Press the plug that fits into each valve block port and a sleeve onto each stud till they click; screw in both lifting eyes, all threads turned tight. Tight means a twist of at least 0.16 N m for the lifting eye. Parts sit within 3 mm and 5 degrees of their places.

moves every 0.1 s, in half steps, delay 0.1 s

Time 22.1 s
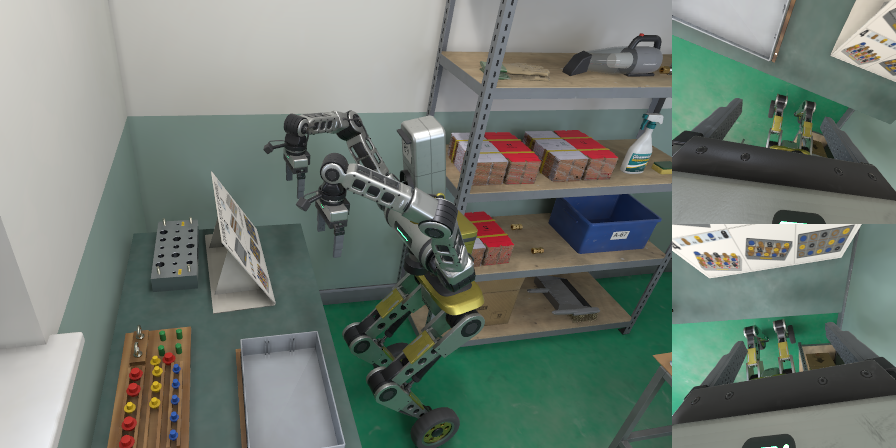C534 R477708608500600500464500593110e519673663 L506696519500600500464500593110e572668513

hold
R500496500 L500496500
R500490500e500490500 L500488500e500490500
R500478500e500476500 L500478500e500476498
R500468500e500466502 L500468500e502466499
R500460500e500460500 L500460500e500460500
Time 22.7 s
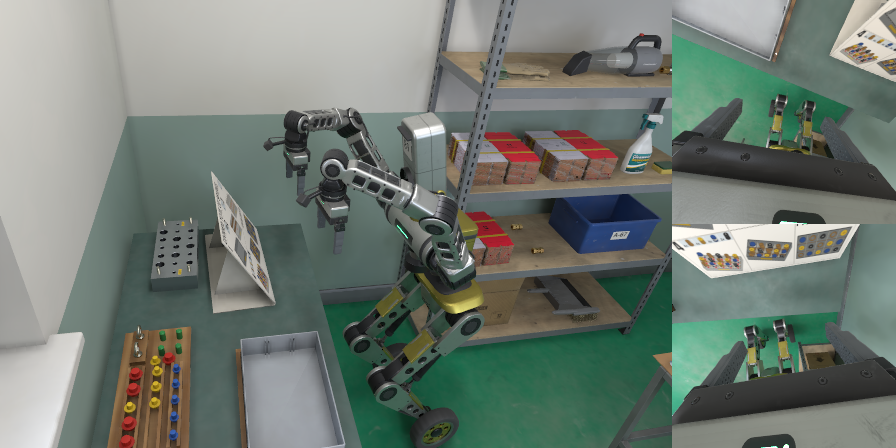C534 R477704608500600500464500593110e520671663 L506693519500600500464500593110e572666513

R500452500e500458498 L500452500e497458503
R500448500e501458496 L500450500e497460505
R500454500e500460498 L500456500e498460501
R500460500e500460500 L500460500e500460500
R500462500e500460500 L500460500e500460500
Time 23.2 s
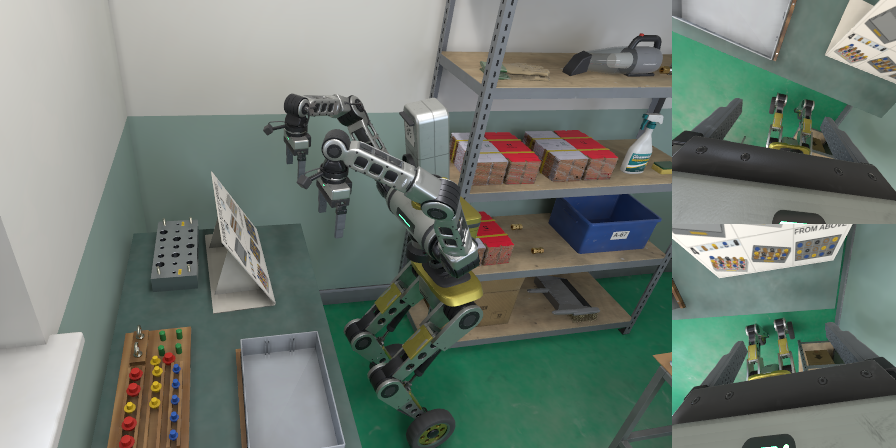C534 R477691608500600500464500593110e520660662 L506680519500600500464500593110e572655514

R500464500e500460500 L500462500e500460500
R500460500e500460500 L500460500e500460500
R500458500e500460500 L500458500e500460500
R500460500e500460500 L500460500e500460500
R500460500e500460500 L500462500e500460500
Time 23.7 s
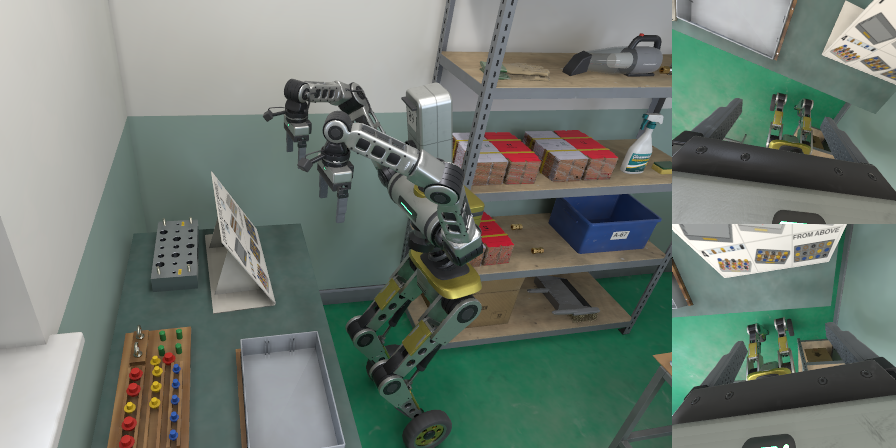C534 R477682608500600500464500593110e520648662 L506670519500600500464500593110e572644514

R500462500e500460500 L500462500e500460498
R500462498e500460500 L500462500e500460498
R500462500e500460502 L500462500e500460500
R500460500e500460500 L500460500e500460500
R500460500e500460500 L500458500e500460500
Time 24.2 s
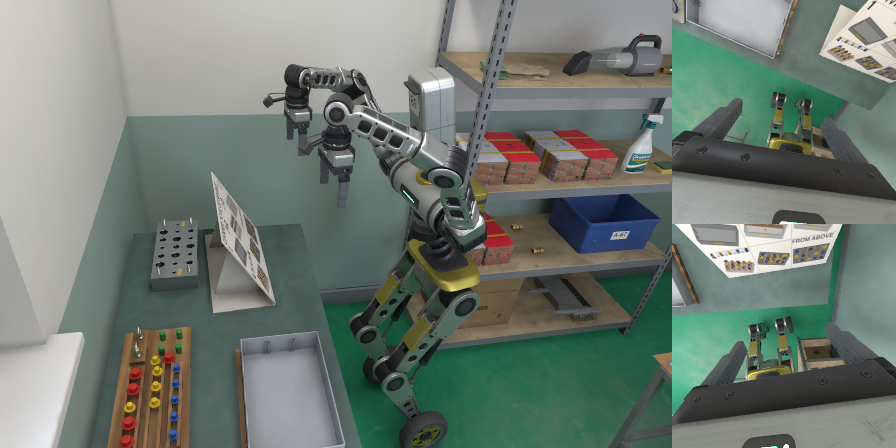C534 R477670608500600500464500593110e520637662 L506658519500600500464500593110e572633514

R500458500e500460500 L500458500e500460500
R500462500e500460502 L500462500e500460500
R500464500e500460502 L500464502e500460498
R500468500e499460504 L500468500e503458497
R500476500e499468504 L500478500e505466497
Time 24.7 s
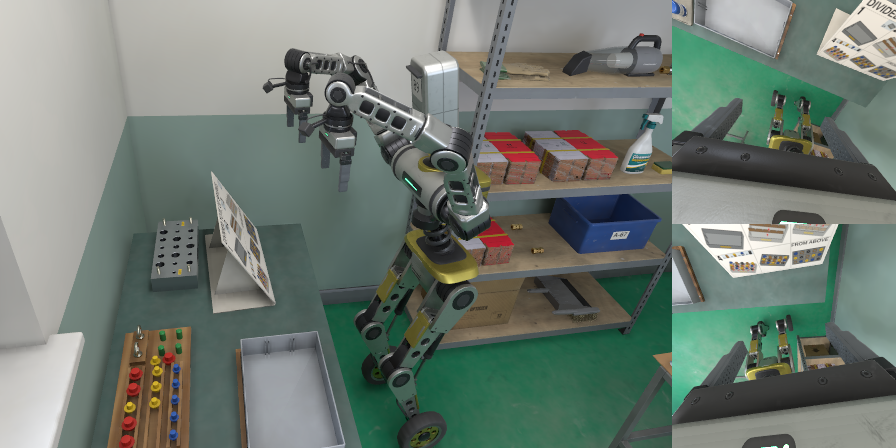C534 R477660608500600500464500593110e520626662 L506648520500600500464500593110e572622514

Re500484502 L500488500e502482499
hold
hold
hold
hold
B501500502
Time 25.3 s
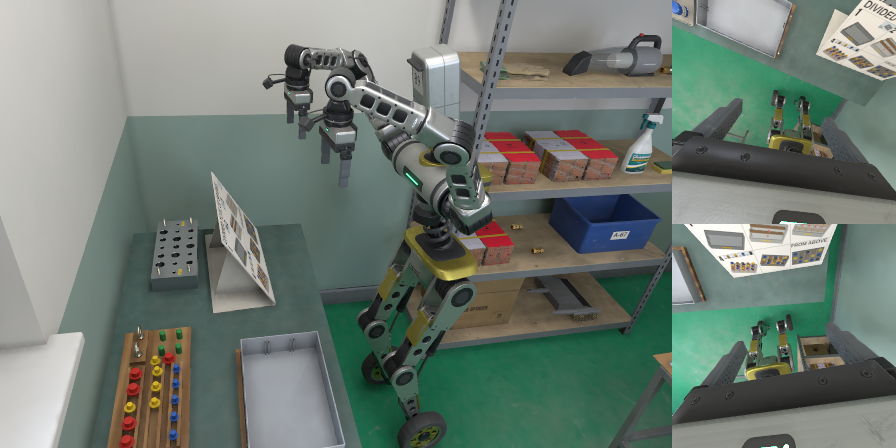C534 R477657608500600500464500593110e519622663 L506645519500600500464500593110e572617513

R500498500 B502500507
B504500515
B506500522
L500500498 B508500529
L500500498 B510500536
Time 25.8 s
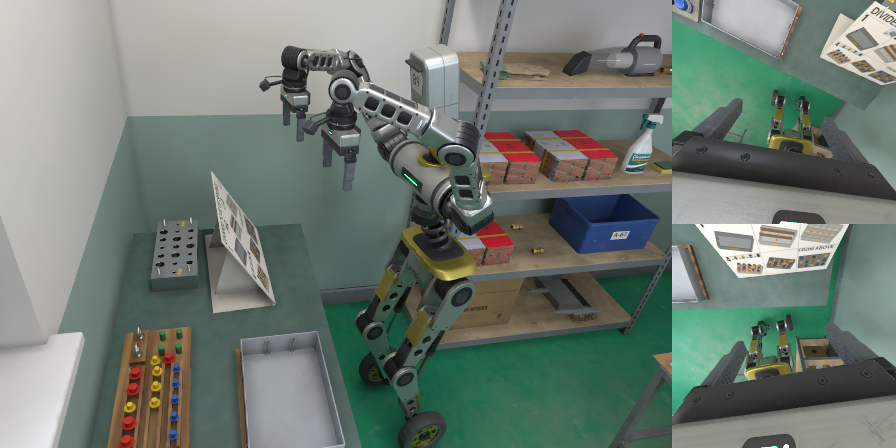C534 R475657601500600500459500591110e515622659 L508645514500600500459500591110e574617512

R500500498 L500500498 B512501543
B513501550
B515501555
R500500498 L502500499 B517501560
B518501565
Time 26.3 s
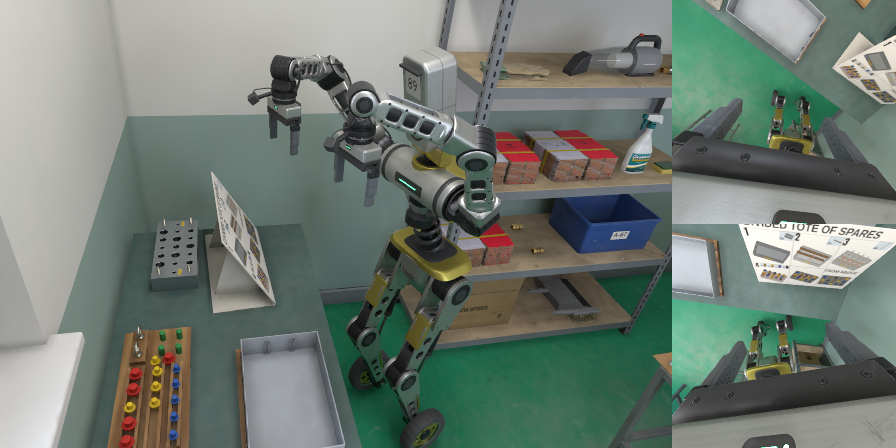C534 R470657579500600500445500584110e500622642 L517645499500600500445500584110e583617507

B519501570
B520501573
B520501576
B521502579
B522502581
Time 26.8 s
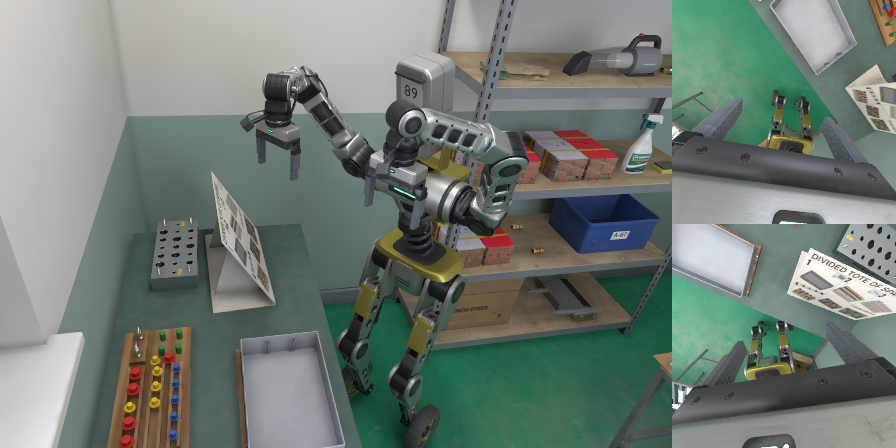C534 R470657537500600500423500564110e481622610 L539645475500600500423500564110e598617502

B523502582
R500500498 B523502583
B522502583
B522501582
B522501580
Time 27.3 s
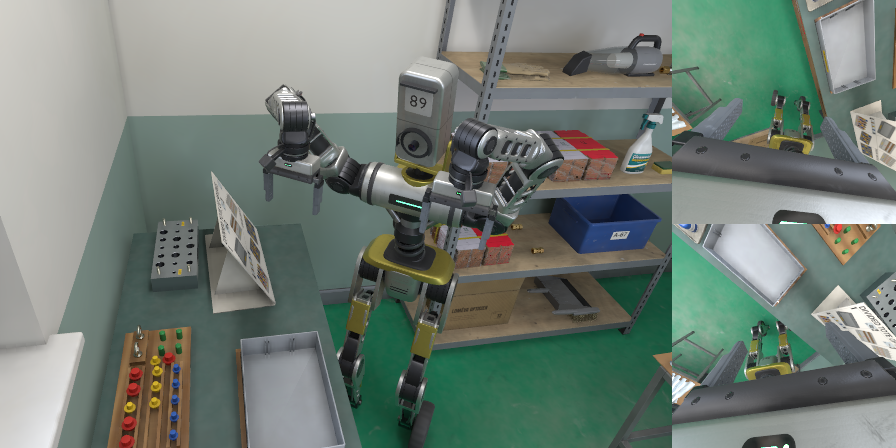C534 R485657495500600500407500536110e472622568 L569645457500600500407500536110e617617502

B521502578
B521502576
B520501573
B519501569
R498500501 B517501564
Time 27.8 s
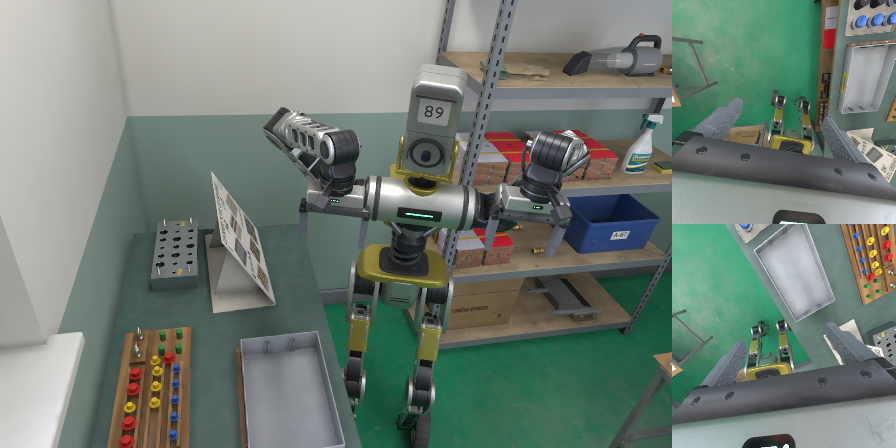C534 R508657463500600500400500508110e476622528 L600645450500600500400500508110e633617507

B516501559
B514501553
B513501548
B511500542
L498500500 B510500535
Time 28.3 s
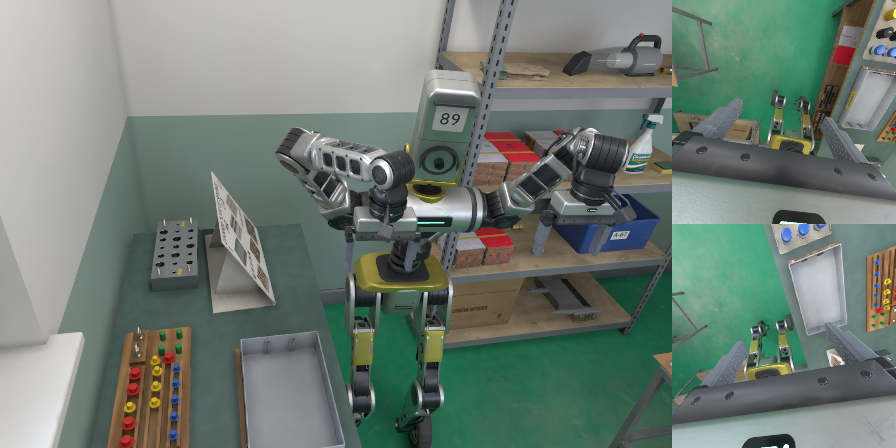C534 R531657444500600500401500487110e486622500 L623645452500600500401500487110e644617514

R498500501 B508500527
B506500520
B503500513
R498498501 B501500506
hold
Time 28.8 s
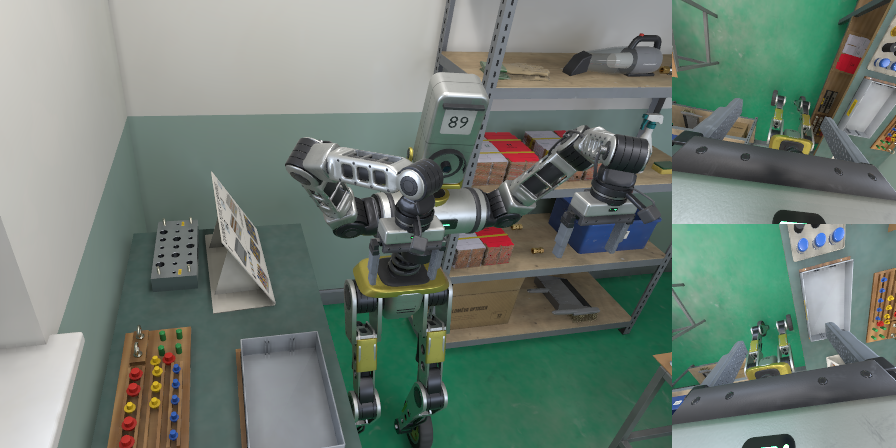C534 R540657438500600500402500479110e492622489 L631645453500600500402500479110e648617518

L498498500
hold
hold
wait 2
R502504499501502496500
R509512498504506491500
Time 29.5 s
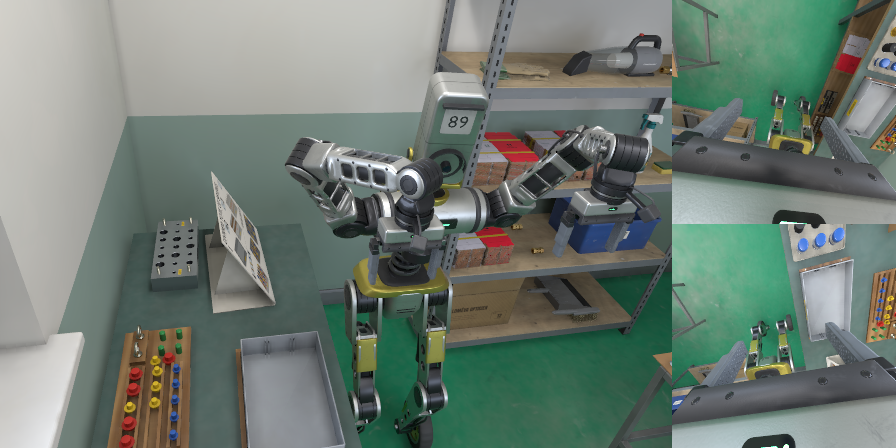C534 R540657439500600500402500479110e492622488 L631645453500600500402500479110e648617518

R517520498508510485500
R523526497510514478500
R531530499513520470500
R535532500519528463500
R541532500527534457500e459546476
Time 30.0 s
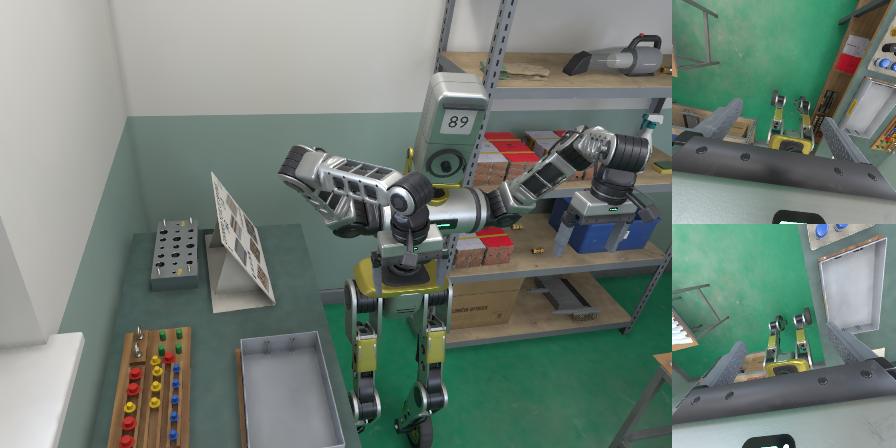C534 R545662438518598507402518491110e488626486 L631645453500600500402500479110e648617518

R545528501534542453500e453556474
R546522499543548451500e451560480
R542512496552554447500e448566485
R535500490563560445500e444572493
R523490481573566444500e442576500
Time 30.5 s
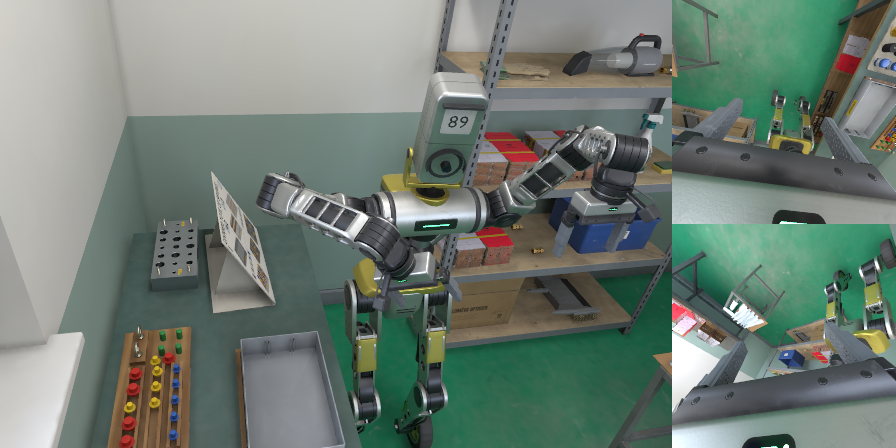C534 R557669438564574521426552542110e475641480 L631645453500600500402500479110e648617518

R508482467584570444500e440580510
R487480454594570443500e439584520
R463484440605570441500e441584533
R439494428614568439500e444580546
R414508421618566438500e447574557
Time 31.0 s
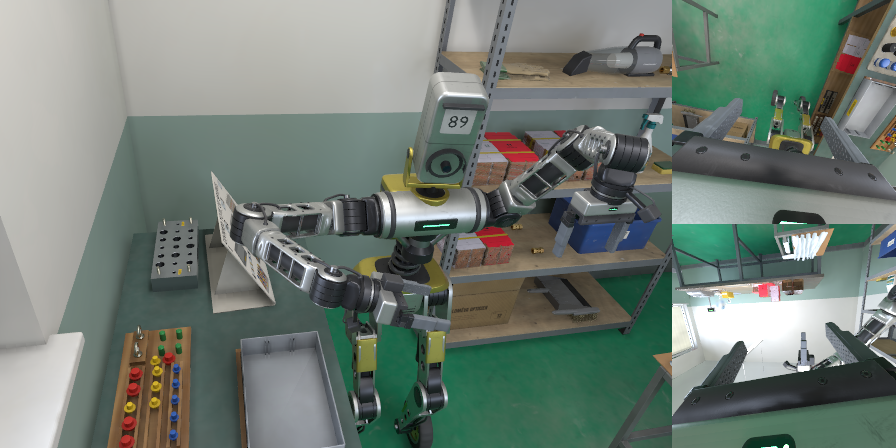C534 R556665427599516502497507600110e459663484 L631645453500600500402500479110e648617518

R390530420621564435500e450568568
R370552425622564431500e456558580
R354576440620562428500
R345596460617562426500
R341612484611564424500
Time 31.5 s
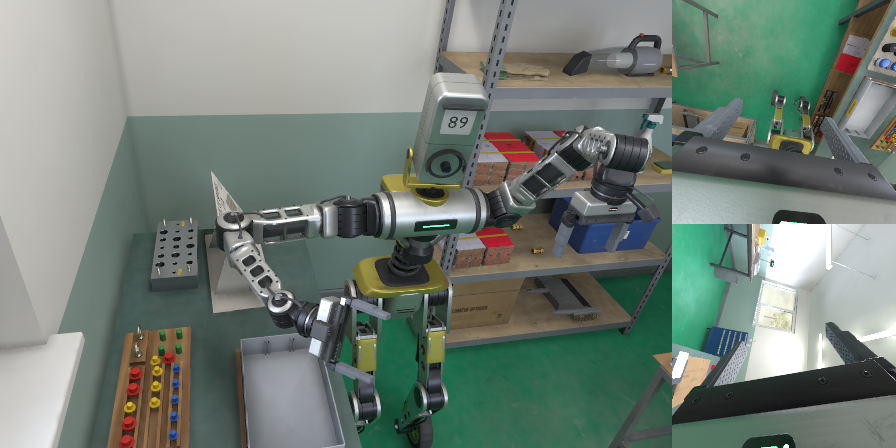C534 R525676407579489440513407535110e447680503 L631645453500600500402500479110e648618518

R343622511603566424500
R351626536596566427500
R362624559586568433500
R373614580577570438500e504480585 Le500498500
R387600594568570442500e510472579
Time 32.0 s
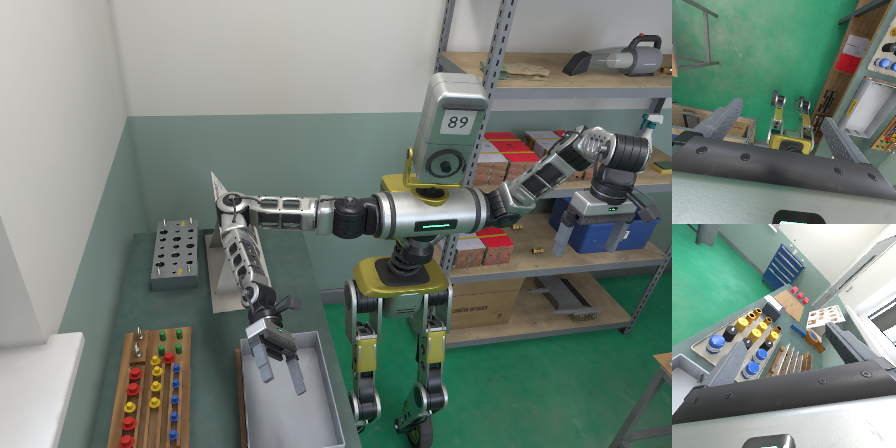C534 R483709413531527409442429460110e443681530 L631645453500600500402500479110e648617518

R401588603560568449500e514464571
R414574607554566457500e515466563
R429560606546564464500e517464549
R442546601538560470500e518462544
R453536593532552477500e518466535
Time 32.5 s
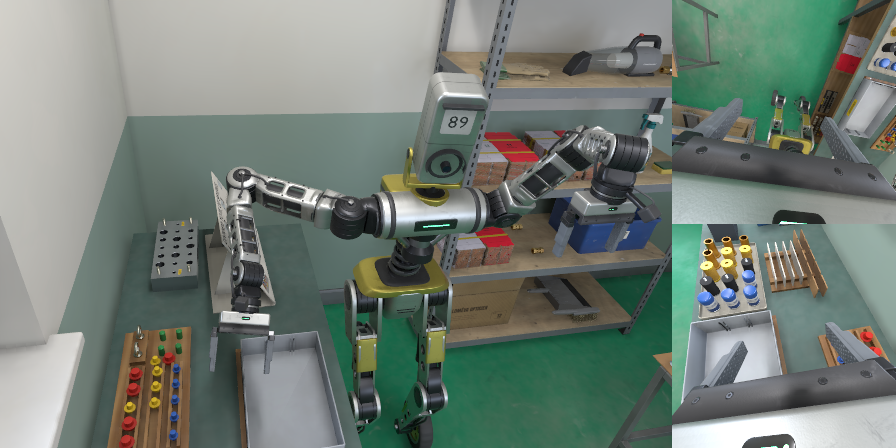C534 R459730438500565424403481484110e447672549 L631645453500600500402500479110e648617518

R464524582527546482500e517470531
R473516570522540485500e515472522
R480512555517530490500
R486508540514522493500
R492504525509514496500
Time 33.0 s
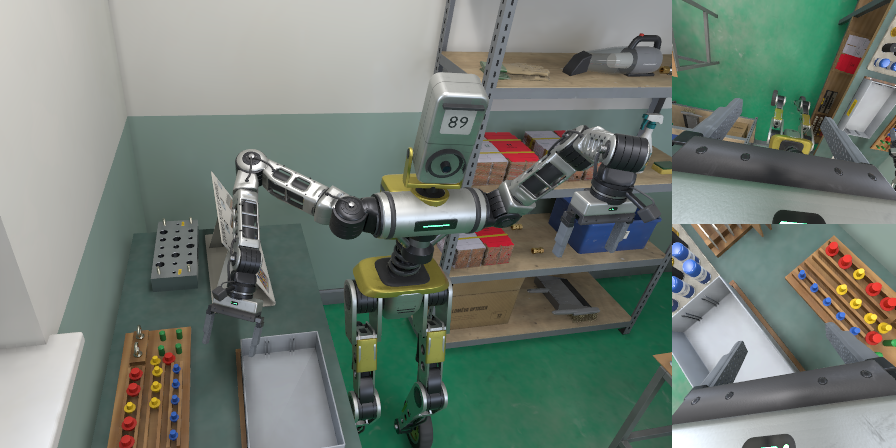C534 R448738463484584449404500529110e451664557 L631645453500600500402500479110e648617518

R497502512
hold
R500500500500500500500
hold
R500500500500500500460
R491500496500500500460
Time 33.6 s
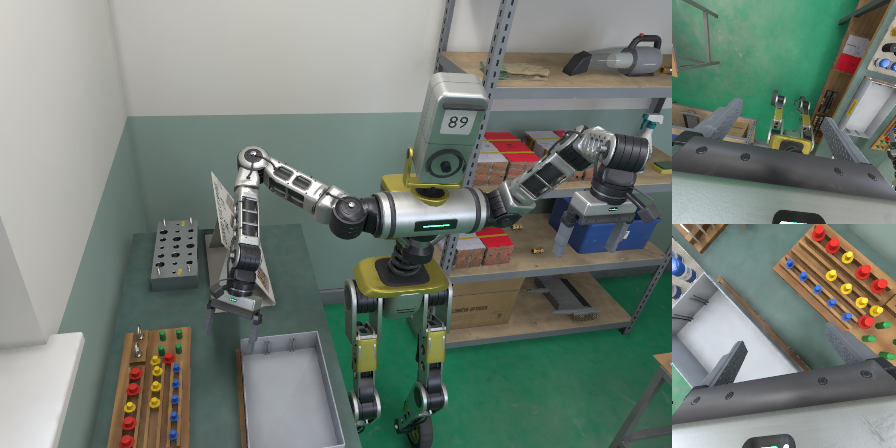C534 R447739466482587453406500535110e452663558 L631645453500600500402500479110e648617518

R478502488500500500460
R460504480502512499500
R442504476509530496500
R430506473514544493500
R425508471514552491460
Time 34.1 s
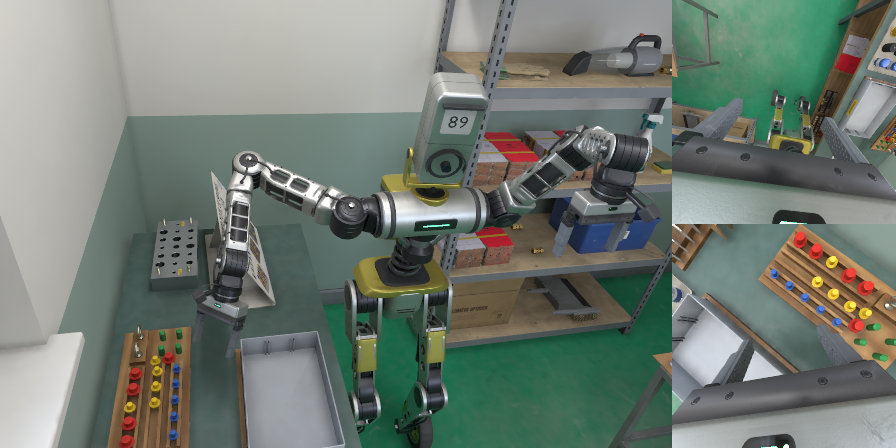C534 R436739462478589460413500549074e449664553 L631645453500600500402500479110e648617518

R425510471515554489462
R427512472513554487500
R427512472512556486500
R427514470510556486500
R433516471508552485500
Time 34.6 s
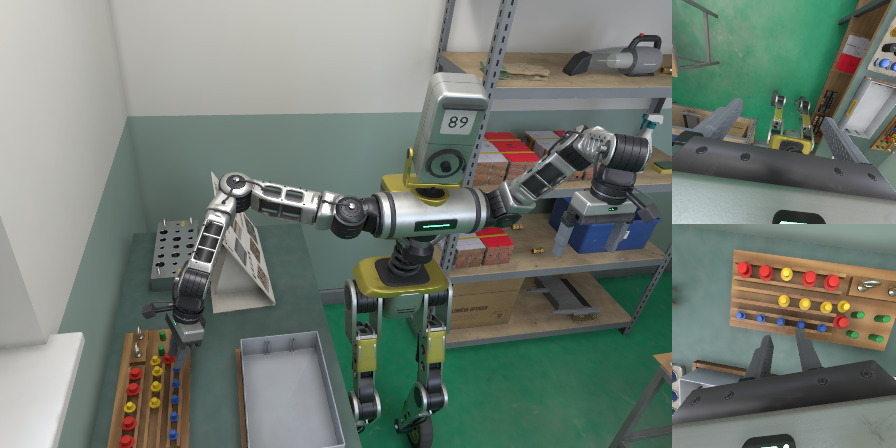C534 R416742454476596485449500586032e444670532 L631645453500600500402500479110e648617518

R437520472505546487500
R451522480504534491500
R472524489501522494500
R487518495500512498500
hold
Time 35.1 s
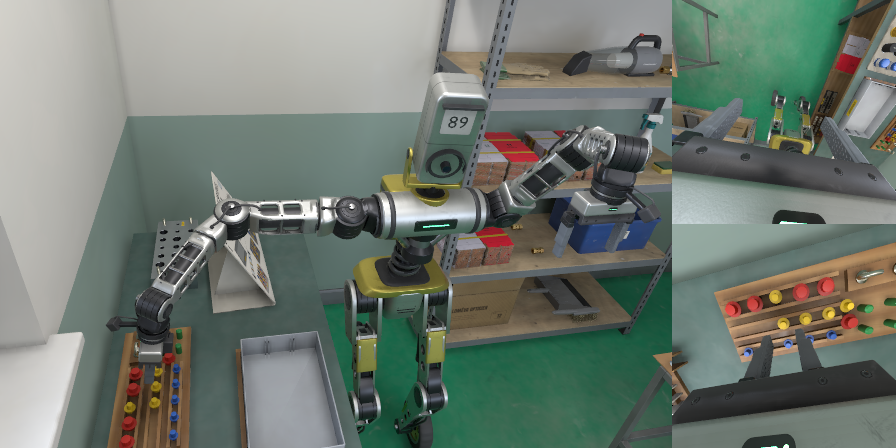C534 R404748448483598496480500598032e444678514 L631645453500600500402500479110e648617518

hold
R500502500
R498516500
R499530498
R499540496
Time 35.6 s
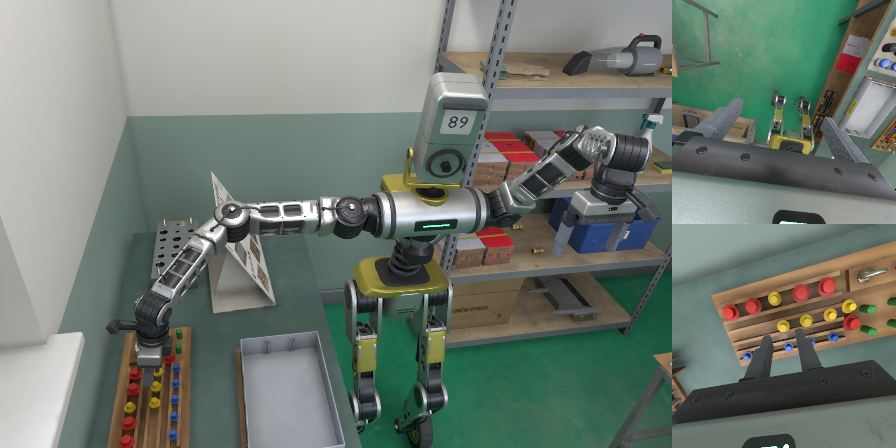C534 R403750448483598497481500598032e444679512 L631645453500600500402500479110e648617518

R497546495
R497550495500502500500
R497548497
R499542498
R500532498
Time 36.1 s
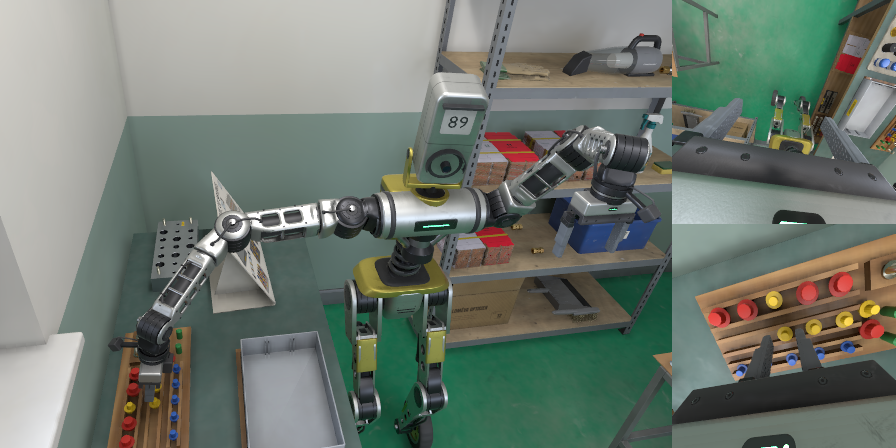C534 R403764447483598497482500598032e446683507 L631645453500600500402500479110e648617518

R500518498
hold
hold
hold
R502510500
R504520501
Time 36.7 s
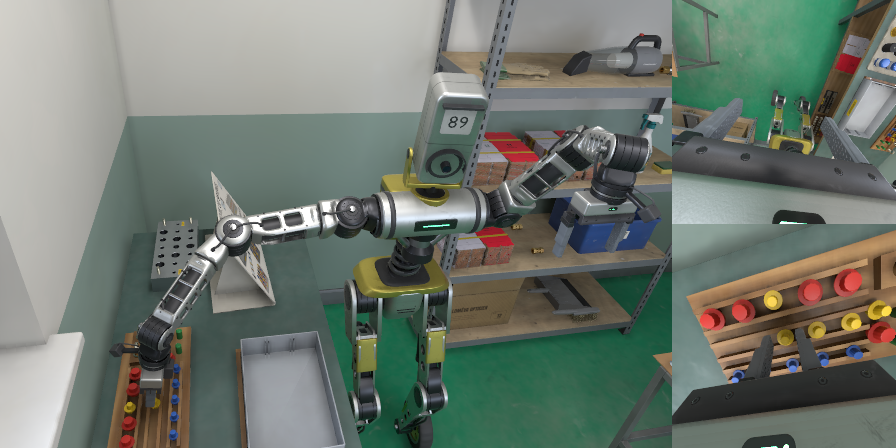C534 R403767447483598497482500598032e446685505 L631645453500600500402500479110e648617518

R504524501
R500520500
R500512500
hold
hold
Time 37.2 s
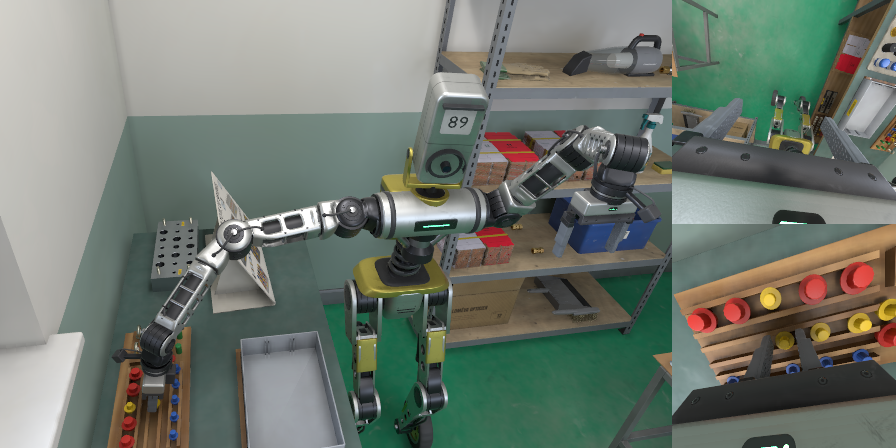C534 R403772447483598497482500598032e447686504 L631645453500600500402500479110e648617518

R500500500500500500468
hold
hold
hold
R500502500
R500486500
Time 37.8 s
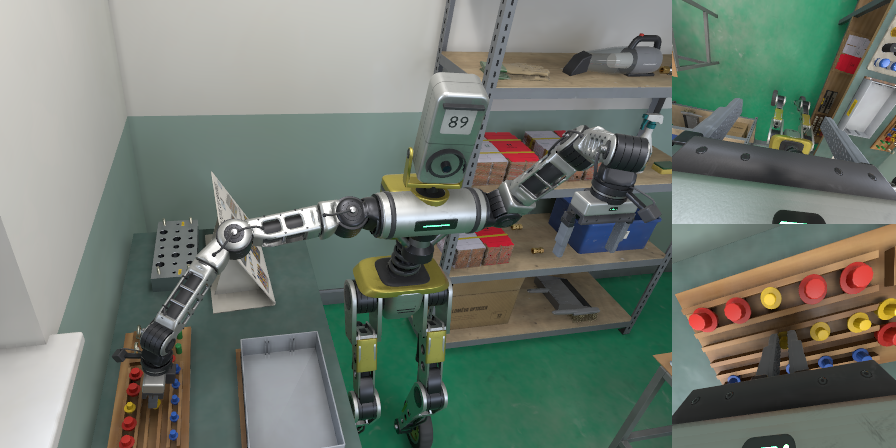C534 R403772447483598497482500598012e447686504 L632645453500600500402500479110e648617518

R499468506500502500500
R499454531500516500500
R498452559500532500500
R495456581498540500500
R495464596500544498500e491456578
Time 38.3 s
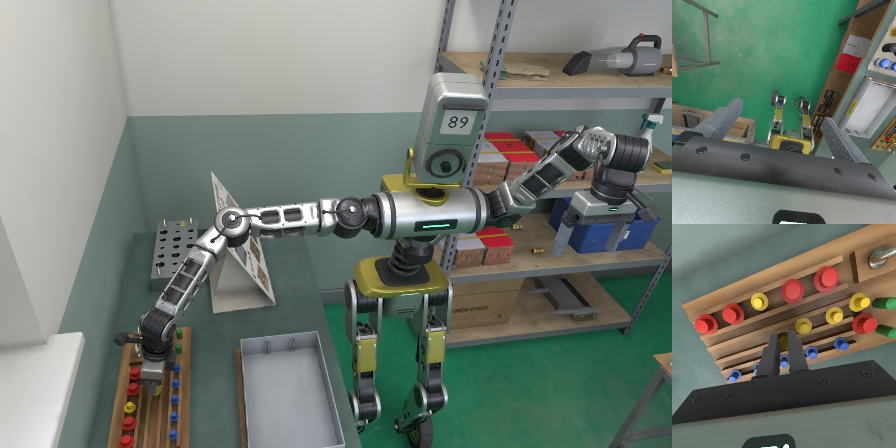C534 R403763453482598499494500600012e444680512 L631645453500600500402500479110e648617518

R496470602500546498500
R496474602500546498500
R495478604500546498500
R495480604500546498500
R495480604502548500500
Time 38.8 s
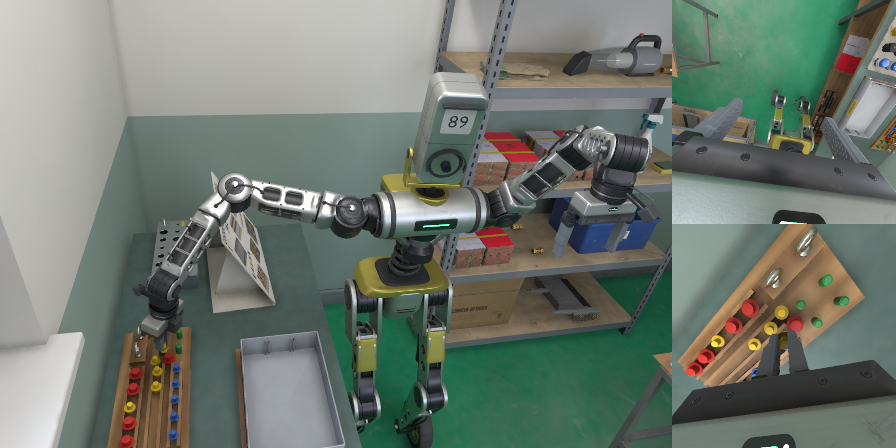C534 R402755480484598505536501593012e444668532 L631645453500600500402500479110e648617518

R496482602502546500500
R497484604500546498500e519476558
R497486604500546498500e521482559
R497486604500546500500e522480553
R495488604500546500500
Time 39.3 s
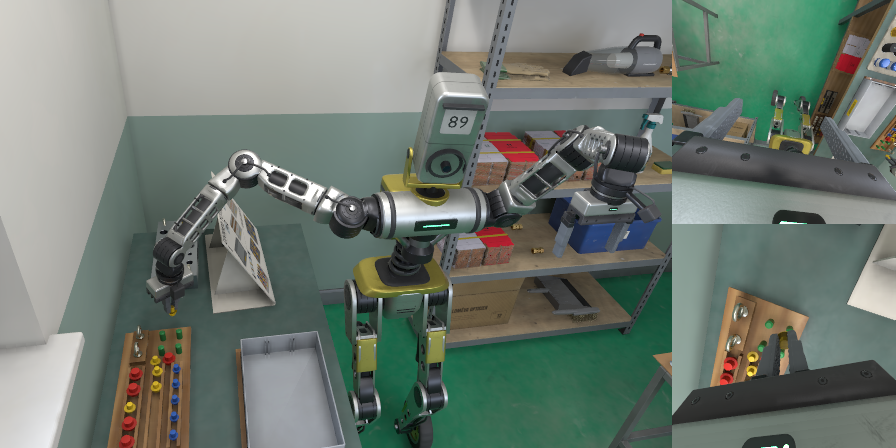C534 R400750509488599512573500569012e449659548 L631645453500600500402500479110e648617518

R495490604500546500500
R495494604500546500500
R497496604500546500500
R497498604500546498500
R497500604502546499500
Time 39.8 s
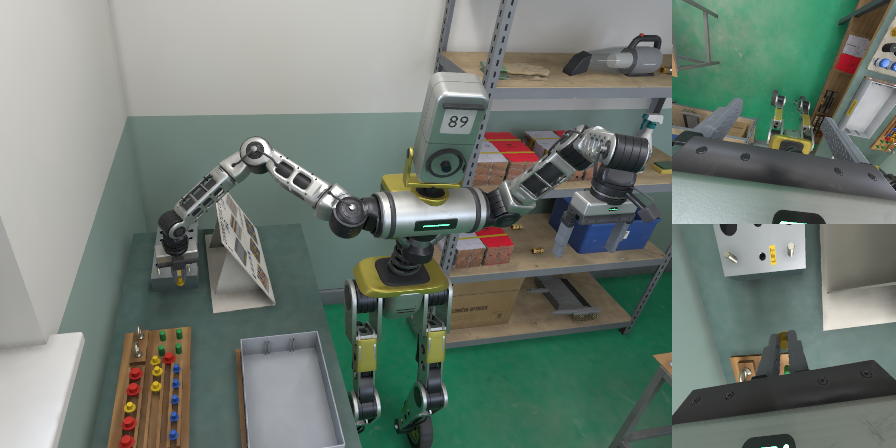C534 R399748538494599516595501531012e455656561 L631645453500600500402500479110e648617518

R496504602502546500500
R496512602500546500500
R496520600500544500500
R498530586500540500500
R498536567502536500500
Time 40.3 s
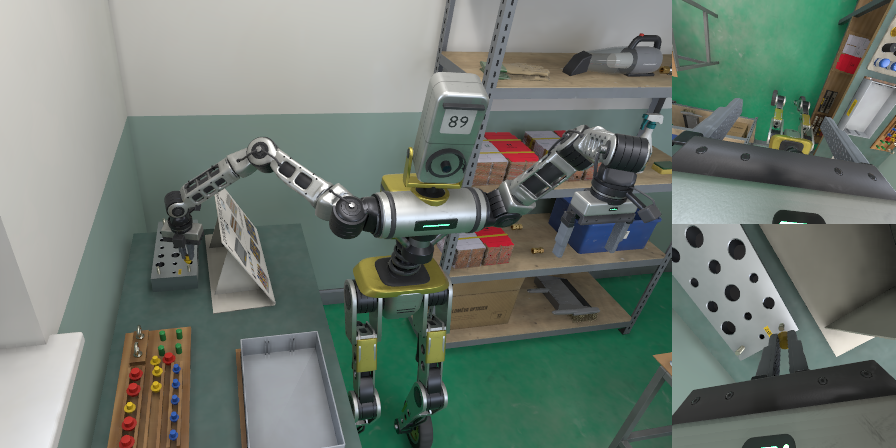C534 R398750566502599517599500487012e459660569 L631645453500600500402500479110e648617518

R498538541502526500500
R500534518500514500500
R501524506500506500500
R500512502
hold
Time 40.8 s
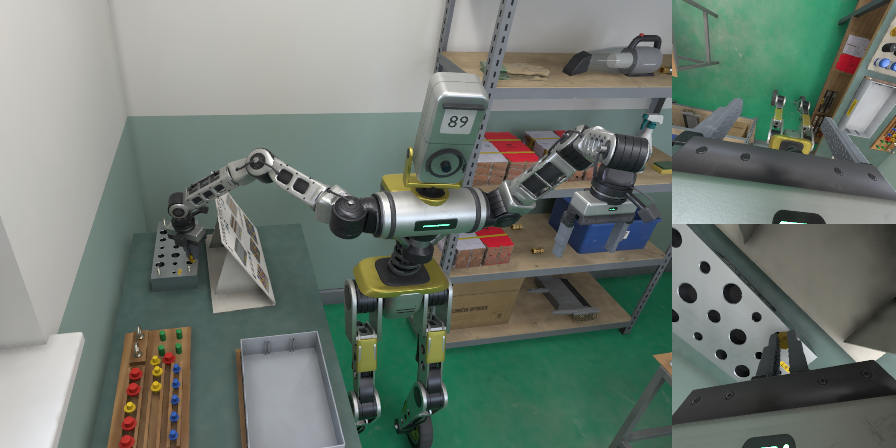C534 R398759576506599516594499467012e458669570 L631645453500600500402500479110e648617518

hold
hold
R489498502
R481498504
R485504501
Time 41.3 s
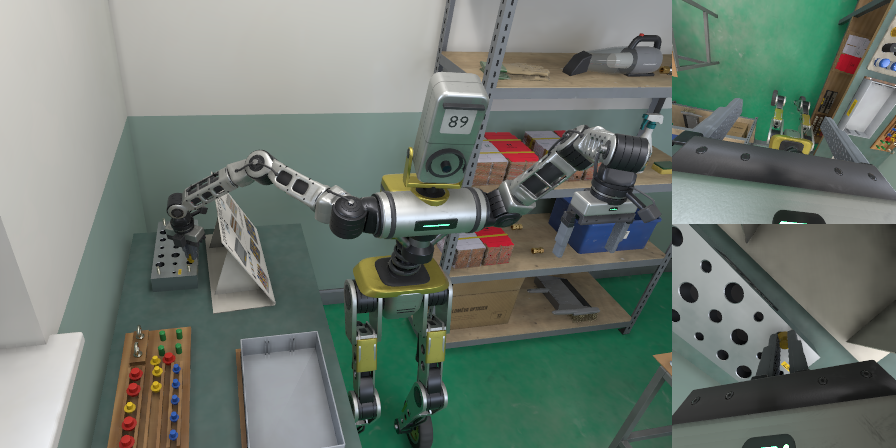C534 R397760577506599516594500467012e457670570 L631645453500600500402500479110e648617518

R494510499
R500508500501500502500
R500508500
R500512500
R500518500
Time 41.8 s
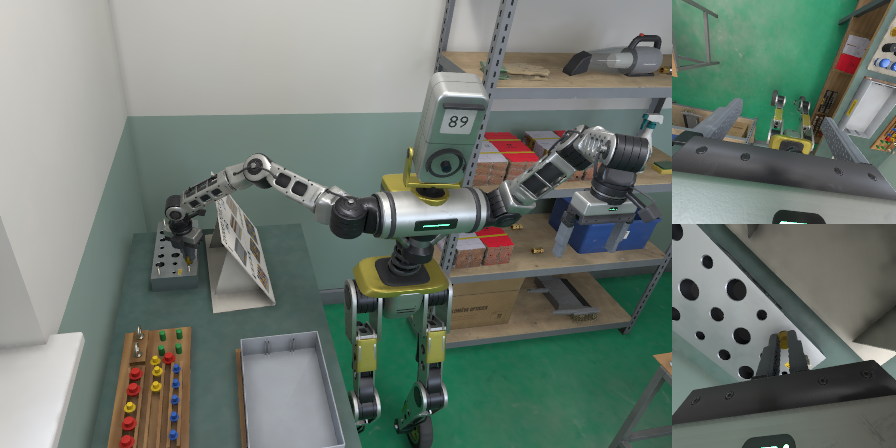C534 R396762577505599516594501466012e456673569 L631645453500600500402500479110e648617518

R500522500
R500520500
R500520498
hold
R499510498
